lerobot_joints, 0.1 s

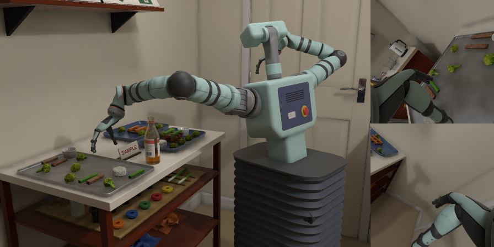R joints 98 124 -48 131 -99 94 -169, 354 -340 277, 0 0 -100, 100 0 0, 81, tips 13 -10 103, 18 89 104, 3 90 105. L joints 88 121 -92 102 100 -96 130, 346 657 97, 1 -1 -100, 10 -99 1, 81, tips 13 10 103, 20 -88 105, 5 -90 106. Torso joints 195. Base. Camera -819 1306 508, 72 -65 -25, -67 -74 -2
{"right_j1.pos": 97.6, "right_j2.pos": 123.8, "right_j3.pos": -48.4, "right_j4.pos": 131.3, "right_j5.pos": -98.7, "right_j6.pos": 94.0, "right_j7.pos": -168.6, "right_grip.pos": 100, "right_thumb_x.pos": 12.6, "right_thumb_y.pos": -10.3, "right_thumb_z.pos": 103.3, "right_index_x.pos": 17.8, "right_index_y.pos": 89.0, "right_index_z.pos": 104.3, "right_middle_x.pos": 3.4, "right_middle_y.pos": 89.6, "right_middle_z.pos": 105.3, "left_j1.pos": 88.1, "left_j2.pos": 120.7, "left_j3.pos": -91.9, "left_j4.pos": 102.1, "left_j5.pos": 99.6, "left_j6.pos": -96.5, "left_j7.pos": 130.5, "left_grip.pos": 100, "left_thumb_x.pos": 12.7, "left_thumb_y.pos": 10.4, "left_thumb_z.pos": 103.2, "left_index_x.pos": 20.0, "left_index_y.pos": -88.2, "left_index_z.pos": 104.6, "left_middle_x.pos": 5.4, "left_middle_y.pos": -89.5, "left_middle_z.pos": 105.7, "t1.pos": 195.5, "forward.pos": 0.0, "left.pos": 0.0, "turn_left.pos": 0.0}

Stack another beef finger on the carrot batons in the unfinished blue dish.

{"right_j1.pos": 97.5, "right_j2.pos": 123.8, "right_j3.pos": -48.4, "right_j4.pos": 131.3, "right_j5.pos": -98.8, "right_j6.pos": 94.0, "right_j7.pos": -168.5, "right_grip.pos": 100, "right_thumb_x.pos": 12.6, "right_thumb_y.pos": -10.3, "right_thumb_z.pos": 103.3, "right_index_x.pos": 17.8, "right_index_y.pos": 89.0, "right_index_z.pos": 104.3, "right_middle_x.pos": 3.4, "right_middle_y.pos": 89.6, "right_middle_z.pos": 105.3, "left_j1.pos": 90.5, "left_j2.pos": 123.5, "left_j3.pos": -97.2, "left_j4.pos": 96.6, "left_j5.pos": 100.0, "left_j6.pos": -96.9, "left_j7.pos": 130.7, "left_grip.pos": 100, "left_thumb_x.pos": 12.7, "left_thumb_y.pos": 10.8, "left_thumb_z.pos": 103.5, "left_index_x.pos": 20.0, "left_index_y.pos": -89.4, "left_index_z.pos": 104.5, "left_middle_x.pos": 5.4, "left_middle_y.pos": -89.8, "left_middle_z.pos": 105.7, "t1.pos": 195.6, "forward.pos": 0.1, "left.pos": -0.2, "turn_left.pos": 0.0}
